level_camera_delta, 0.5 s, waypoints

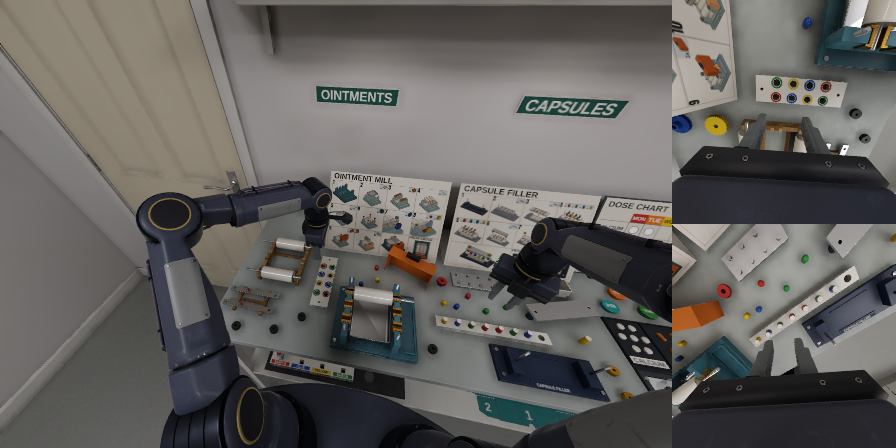R 413 534 286, 0 100 0, 76 0 -65, 30. L -54 582 486, 0 100 -1, -18 -1 -98, 50. Base. Camera 708, 0 69 72, 100 0 0

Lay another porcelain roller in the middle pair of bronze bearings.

R500500500 L378545604501501500500 B500500500
